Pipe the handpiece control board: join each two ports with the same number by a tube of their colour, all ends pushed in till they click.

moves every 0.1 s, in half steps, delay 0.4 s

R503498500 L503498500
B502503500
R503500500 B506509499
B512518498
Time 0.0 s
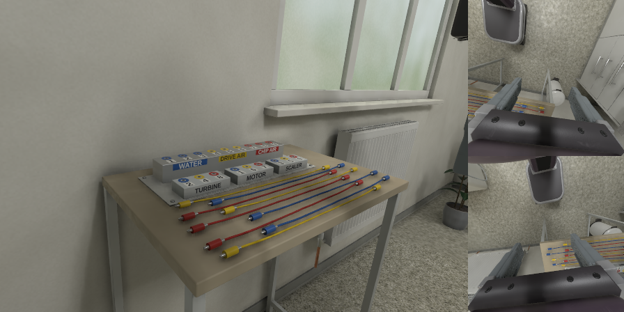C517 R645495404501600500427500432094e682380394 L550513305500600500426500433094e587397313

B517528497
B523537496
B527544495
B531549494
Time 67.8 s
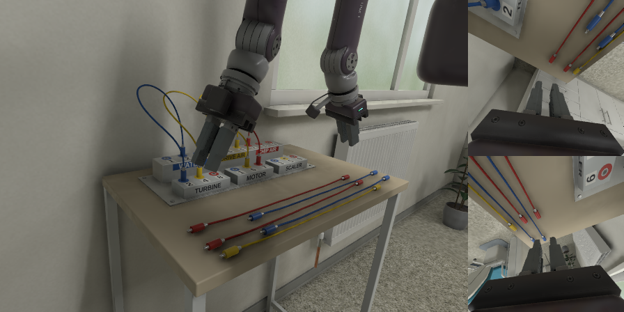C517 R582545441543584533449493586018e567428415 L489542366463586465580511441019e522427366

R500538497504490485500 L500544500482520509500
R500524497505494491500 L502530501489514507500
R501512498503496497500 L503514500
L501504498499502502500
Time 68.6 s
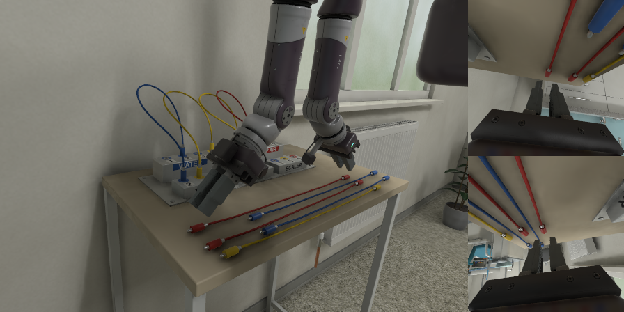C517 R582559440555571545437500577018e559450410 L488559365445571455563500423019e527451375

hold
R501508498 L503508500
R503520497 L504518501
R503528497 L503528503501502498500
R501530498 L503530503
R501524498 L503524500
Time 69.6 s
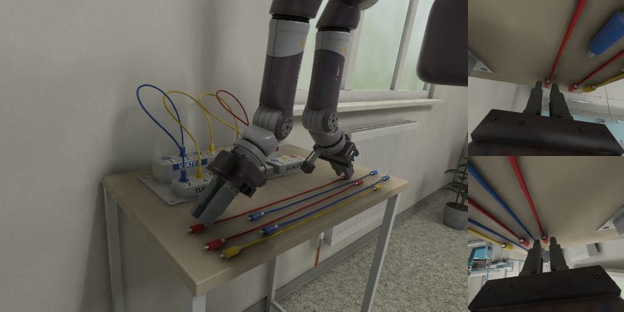C517 R582566440555571544437500577018e559457410 L488566366445571456563500422019e528458376

R501500498500500500482 L500498500500500500482
hold
hold
hold
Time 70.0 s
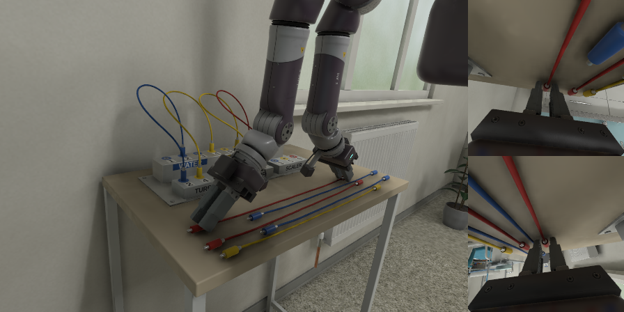C517 R582567440555571545437500577018e559457410 L488567366445571456563500422019e528459376

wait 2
R501482498501504506500 L503482497506496502500
R501460498498510512500 L503460497512490502500
R504434498498516519500 L503438497519484502500
R504420498498520524500 L504422495526478503500
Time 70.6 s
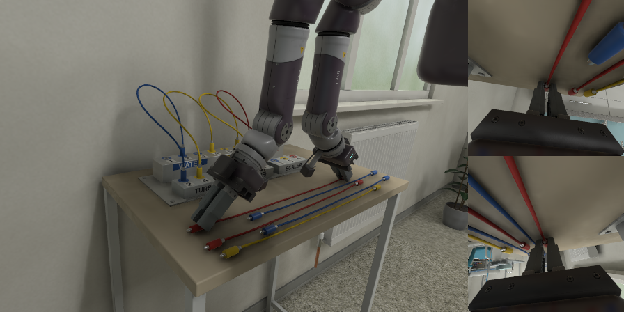C517 R582567440555571545437500577011e559458410 L488567366445571456563500422012e527459376

R505420497497522526500e518440509 L504422495529474503500e498412465
R505428497497522526500 L504432495529472503500
R504436498497522529500 L503440497529474503500
R504442498499524530500 L504446498529474503500
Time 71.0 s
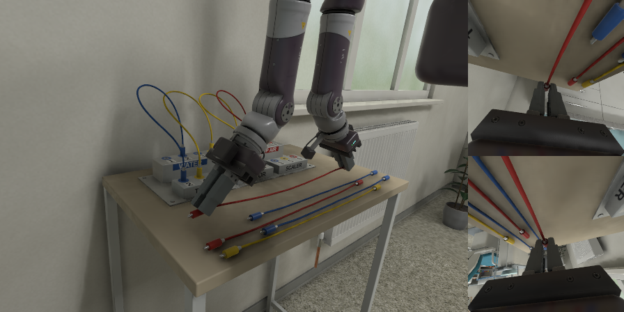C517 R582555440549579538445493584011e562441413 L489555366449576461570512430012e527444373

R504444498499524530500 L509448502529474503500
R503448497497522529500 L513450506528476500500
R501452496497522529500 L523452513530480498500
R498454496497522529500 L530454524531482497500
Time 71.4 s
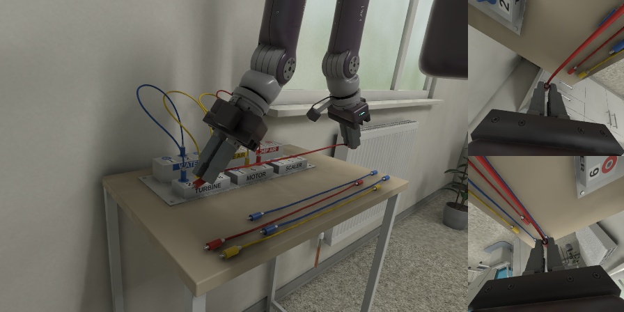C517 R583541439537588530463485591011e571421415 L489541366454583469582527450012e527428364

R497456497498522532500 L539456537531486494500
R493460499496522533500 L548460552532492492500
R487466503496518530500 L553466568533496491500
R484470507496516530500 L554470582532500490500
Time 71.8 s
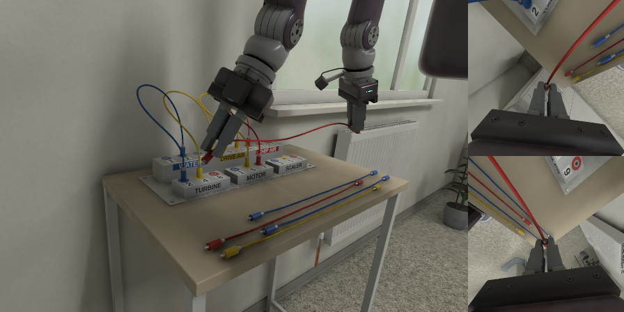C517 R582530439520595523482480596011e582408415 L494531369459589482589535471012e531415356

R480476512497514529500 L553476594530502488500
R479482514497510526500 L552480598530502488500
R475486515497508526500 L548484600529504487500
R475488515498506524500 L546486602526506487500
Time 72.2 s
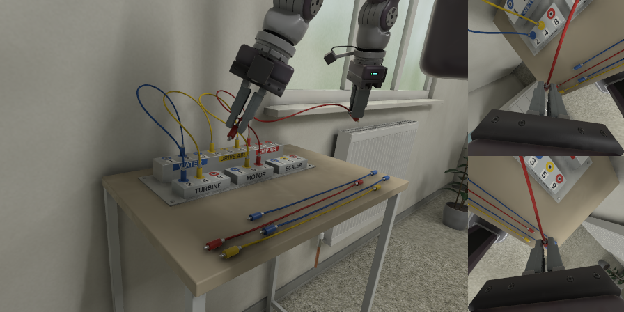C517 R580523439503598520499480598011e590401414 L503524381464593500592536482012e536409353

R473490517498504522500 L544490605526506487500
R472494519496502520500 L541494605526506487500
R472498521496502520500 L540496607524506486500
R472500521498500522500 L538498608523506488500
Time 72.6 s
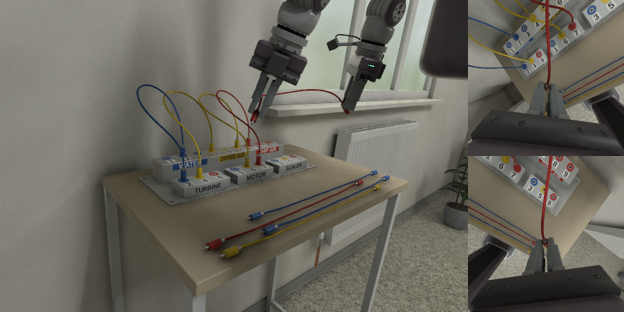C517 R574520443483597517511484598011e599399413 L515520405473594522595530488012e541407357

R472504521499500520500 L536502609521506486500
R470506522499498520500 L534504607521508486500
R468510523496496520500 L530506609521508486500
R468512523496494520500e498530537 L527508612521508486500e495518537
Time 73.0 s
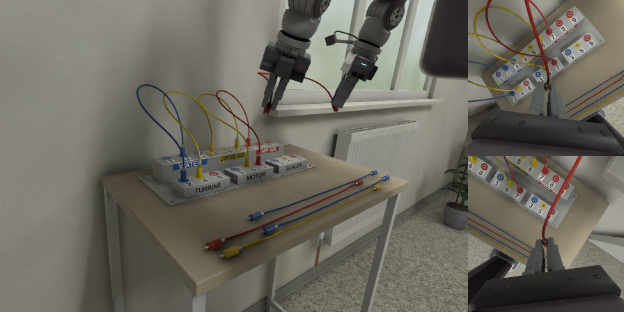C517 R569519447471594515515489598011e600400415 L522519425481591536596524489012e542409363

R469518526498494522500 L526516611523506485500
R467524525500492523500 L523522611523508485500
R469536526500490526500 L516530608523508485500
R467548528499488527500 L508538599521508484500
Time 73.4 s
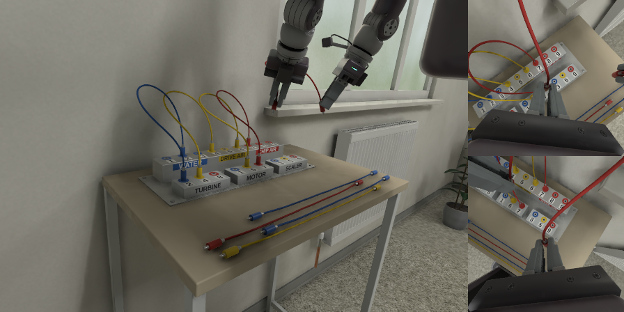C517 R562522453457589512514493599011e601406420 L529520448492586550598516488012e542414376

R471566526497488526500 L497554580518506484500
R476578520497490523500 L491568559516506487500
R487582510499494517500 L489572535513504493500
R494578501501498508500 L494568513508502496500
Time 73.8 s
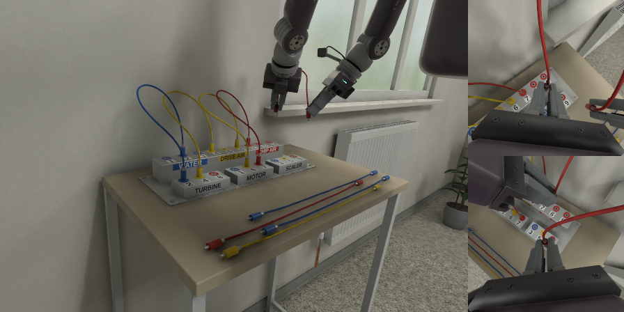C517 R554530460439579506507497600011e601421431 L533527474506577563599505484012e539433389

R500560497500500503500 L497552500
R501538496500500500500 L498534496
R501518496 L499518494
hold
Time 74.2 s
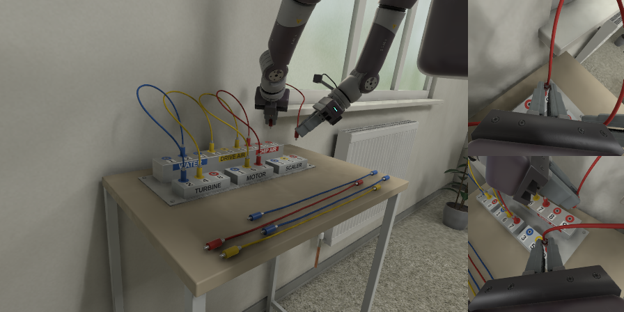C517 R550548463429571501501500600011e602442438 L532541483514571569598500481012e536455391

hold
hold
hold
hold
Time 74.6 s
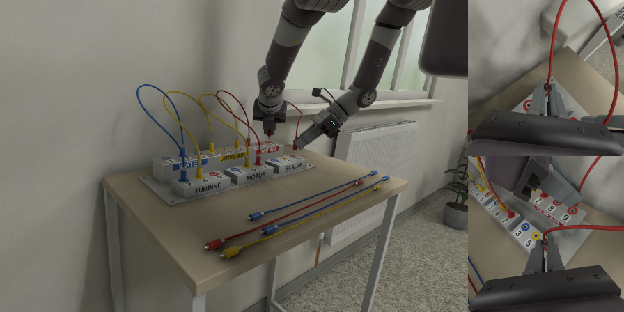C517 R550553463429571501502500600011e602448439 L532546483514571569598500481012e536461390

hold
hold
hold
L501496493
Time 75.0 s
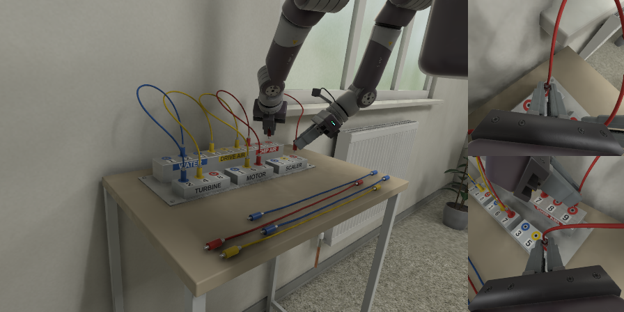C517 R550553463429571501502500600011e602448439 L532546483513571569598500481012e536461390

hold
hold
hold
hold
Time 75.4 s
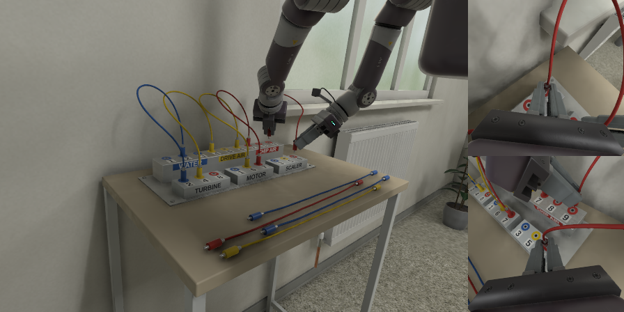C517 R550553463429571501501500600011e602448439 L532547483514571569598500481012e536461390

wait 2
R498508499 L499506494503500500500
R497516500500500503500 L499516494
R498516499 L499518494
R500512497 L501514496
R500508497501500498500 L501514493499498502500
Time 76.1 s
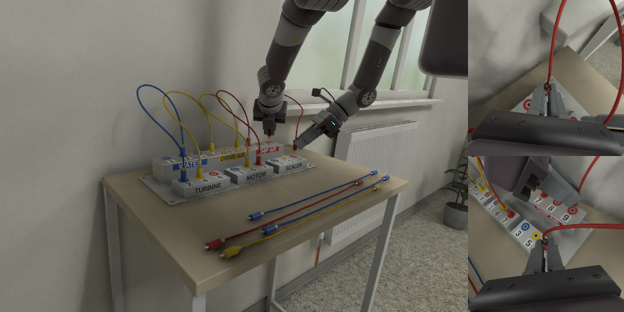C517 R550553463429571501501500600011e602448439 L532546483514571569598500481012e536461390

L500524490496498502500
R499504502 L501540483492500501500
R497506503 L500552477489500501500
L500550477
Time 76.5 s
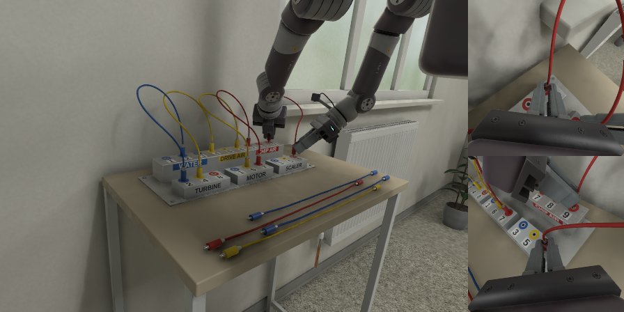C517 R550557463428570501501500600011e602452439 L532550483513570570598500481012e536465390

L501542480492500501500
R496504505500500500500 L496504505500500500500
hold
hold
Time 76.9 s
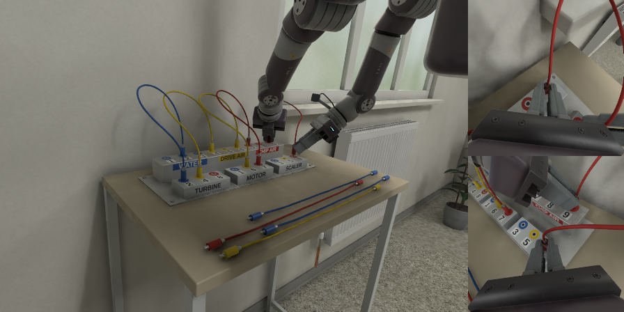C517 R550557463428570501501500600011e601453440 L532552482513570570598501481012e536471389

hold
hold
hold
hold
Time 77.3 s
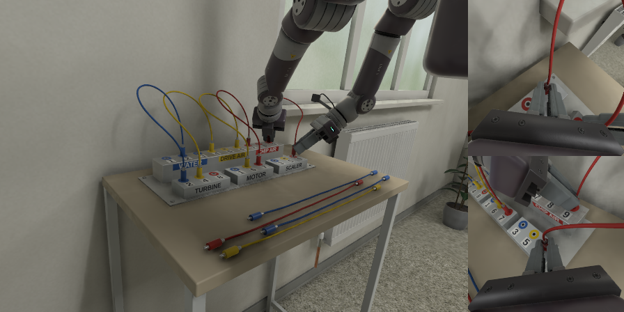C517 R550557463428569501501500600011e602453440 L532552483514570570598500480012e536469389

hold
hold
L496506505499498502500
hold
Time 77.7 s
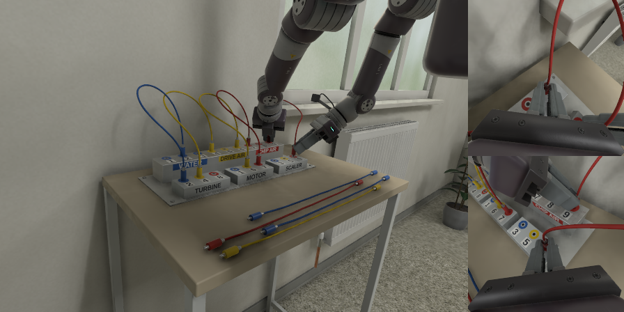C517 R550557463428569501501500600011e602453440 L532552483514570570598500480012e536470389

R497512503498500496500 L496508505
R500522500498500493500 L495508506
R501532498499502492500 L495510506
R503540497499502492500 L494510508
R503538497
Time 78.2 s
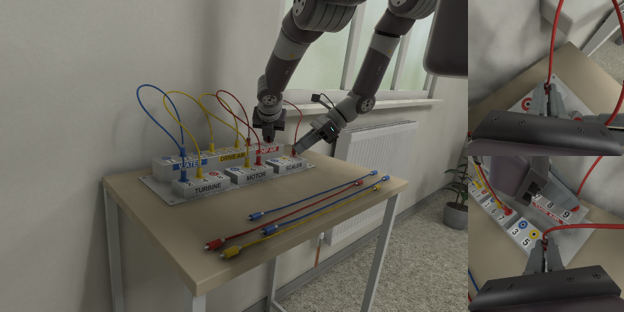C517 R550557463428570501501500600011e601453440 L532552483514571569598500481012e536470389

R501528498
R499516502499500494500 L495508506
R497504503500500500500 L495506503499496502500
R496500505 L496506502
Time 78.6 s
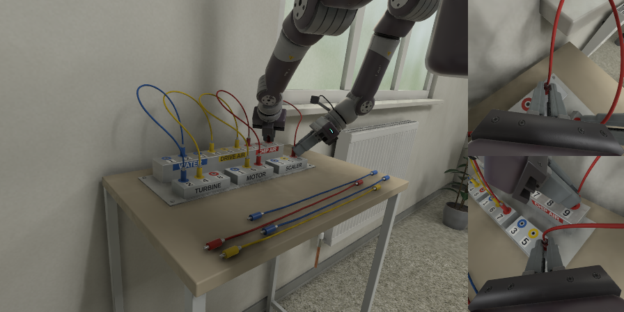C517 R550559463428570501501500600011e601455440 L532552483514570570598500480012e536472388

hold
hold
R496500505500502500510 L496506502500498503510
R496500505500502500507 L496506502500498503507
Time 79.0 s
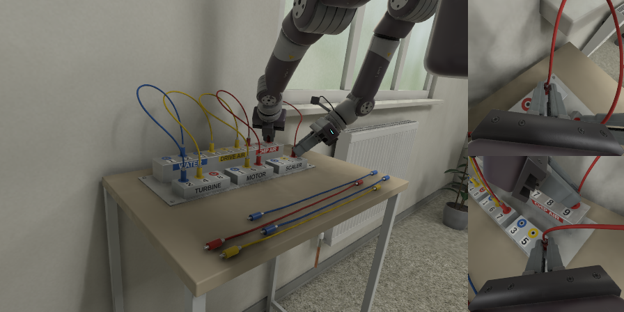C517 R550559463428569501501500600011e602455440 L532552483514571570598500481012e536470389

hold
hold
R501496498503500500500 L499494494500500500500
R508490499 L499488489
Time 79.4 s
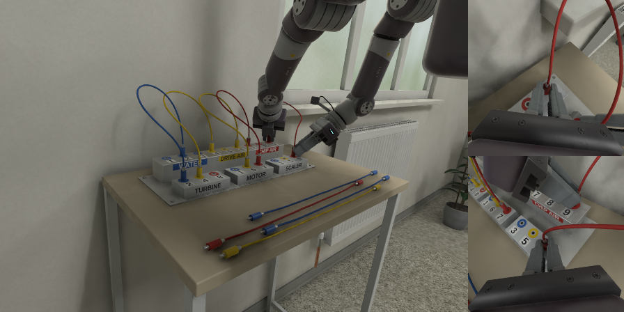C517 R550559464428570500501501600021e602455440 L531552483513571570598500482022e536470389

R518480499 L498480480
R537462499501500498500 L495462462499500502500
R555446496502502494500 L493444442496500505500
R565436493504502485500 L490432430491500511500
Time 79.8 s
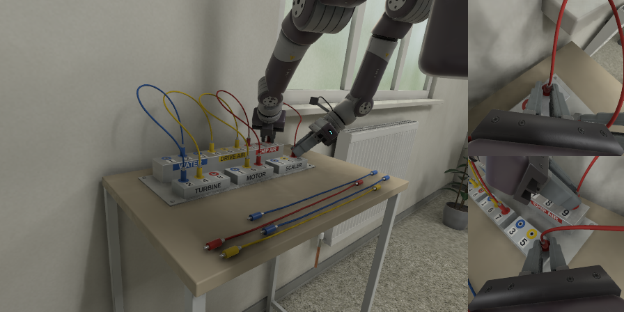C517 R550559464428570501501500600018e602454440 L531553483513571569598501482019e536468389

R566434494506502477500 L488430423485502519500
R562434493510502469500 L487434420478502524500
R555436493512500466500 L489444422476502527500
R549442491515496466500 L489456419474504525500
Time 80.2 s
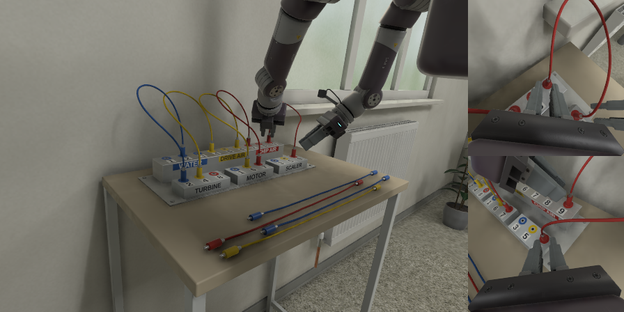C517 R559551464431572502502499600018e608441439 L529544475510572568598503482019e535448389

R543446488515494466500 L488468413471506526500
R543454486515494466500 L487478405470506524500
R545462485514494467500 L486484396468504523500
R547470484512496466500 L487490392467504522500e511452483
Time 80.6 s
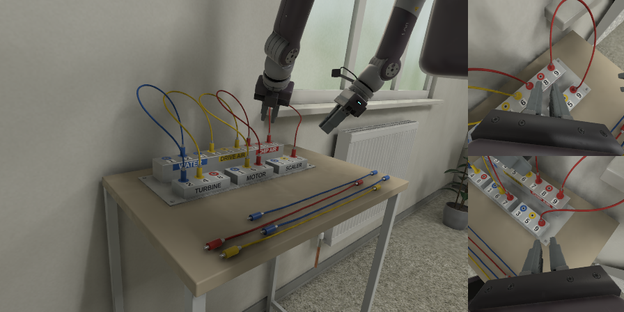C517 R572537464448585510502490599018e610421432 L527530460497582557596517479019e538427383

R548478482509496466500 L487498389466506519500
R548486482508496468500 L487504389465506518500
R547492484508494468500 L484506392465506518500
R544500484506494467500 L486512396465508515500
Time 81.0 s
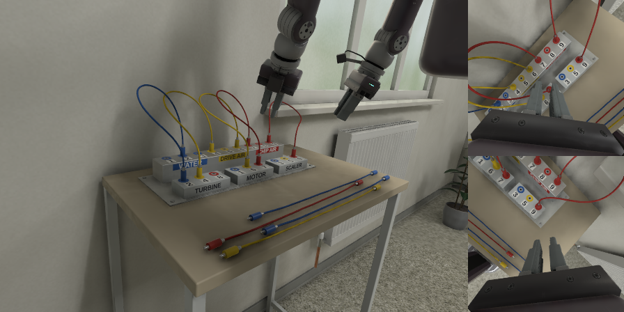C517 R581528462469593518494479598018e609409424 L523526440484591538591528471019e541414379

R544506484504494467500 L487514399463508514500
R544514484504492467500 L487518405463506514500
R541518484504492467500 L488522410463506514500
R537522486502492468500 L488528416463508511500
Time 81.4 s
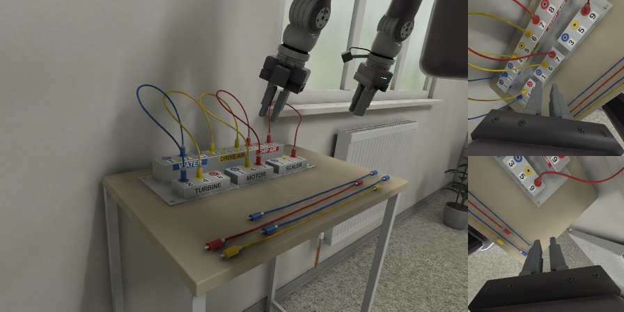C517 R590525459488597523486476596018e608405421 L521526420474595519587531461019e542410377

R534528486501490467500 L489530424464510509500
R530534488502488466500 L490534433464510509500
R525540492502486466500 L491538441464510509500
R519546492501484467500 L492544452467510509500
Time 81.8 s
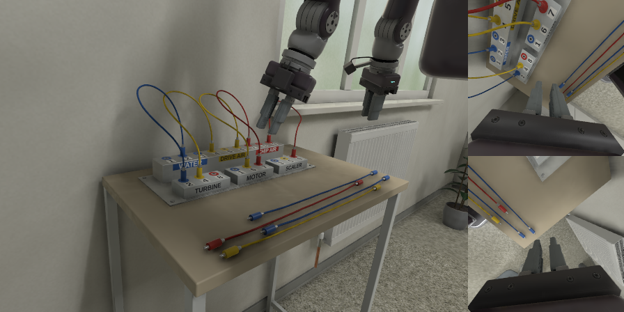C517 R599528457510596526475477594018e603406423 L518530400466594495581527448019e543411379

R515550494501484467500 L495548462470512509500
R509554495504482467500 L496550473474512507500
R505560494505480468500 L497552485477512507500
R501562496505480471500 L499554492479512506500
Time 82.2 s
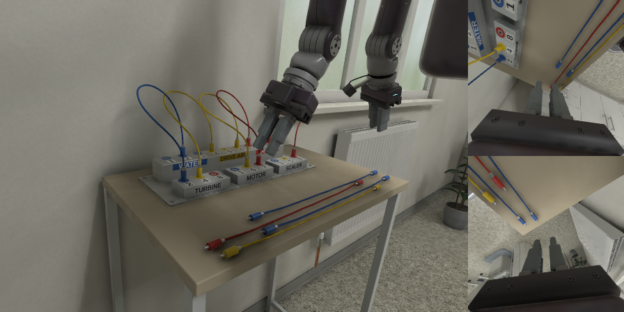C517 R606535455531591529462484591018e596415426 L516538385458587473575517436019e543421384

R500560497506480474500 L499554494482510506500
R498548499506484479500 L500544497486508504500
R498534499504488488500 L501528498492506504500
R500516497502494494500 L501514498
